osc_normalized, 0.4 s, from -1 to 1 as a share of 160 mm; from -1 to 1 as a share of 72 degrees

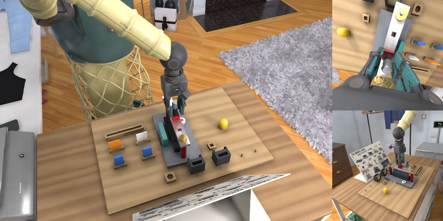R 685 -6 188, -1 1 -100, -32 -95 0, 30. Base. Camera 1250 -379 894, -59 35 -73, 55 83 -4

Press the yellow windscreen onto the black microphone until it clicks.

[0.001, -0.002, 0.059, 0.000, 0.000, 0.000, 0.47, 0.000, 0.000, 0.000]
